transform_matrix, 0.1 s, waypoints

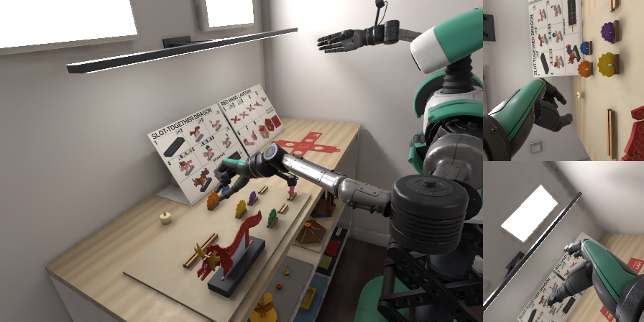R 468 -229 492, 82 56 -14, 56 -83 -2, 96, tips 15 -12 123, 21 106 124, 4 106 125, -13 107 122, -28 104 102. L 591 390 152, 56 50 -66, -73 67 -11, 12, tips 15 -28 124, 15 -66 125, 6 -43 74, -10 -40 66, -21 -39 60. Base. Camera 155 942 580, 49 -76 -43, -86 -50 -10
right matrix: 0.128 0.562 0.817 0.468 0.058 -0.827 0.559 -0.229 0.990 -0.024 -0.138 0.492; gripper: 0.096; thumb: 0.015 -0.012 0.123; index: 0.021 0.106 0.124; middle: 0.004 0.106 0.125; ring: -0.013 0.107 0.122; little: -0.028 0.104 0.102
left matrix: -0.389 -0.732 0.559 0.591 -0.545 0.672 0.501 0.390 -0.743 -0.109 -0.661 0.152; gripper: 0.012; thumb: 0.015 -0.028 0.124; index: 0.015 -0.066 0.125; middle: 0.006 -0.043 0.074; ring: -0.010 -0.040 0.066; little: -0.021 -0.039 0.060
base: 0.000 0.000 0.000

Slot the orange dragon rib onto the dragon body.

right matrix: 0.130 0.562 0.817 0.469 0.058 -0.827 0.560 -0.229 0.990 -0.026 -0.140 0.491
left matrix: -0.129 -0.939 0.320 0.664 -0.648 0.324 0.689 0.315 -0.751 -0.119 -0.650 0.144; gripper: 0.013; index: 0.015 -0.066 0.126
base: 0.000 -0.001 0.000
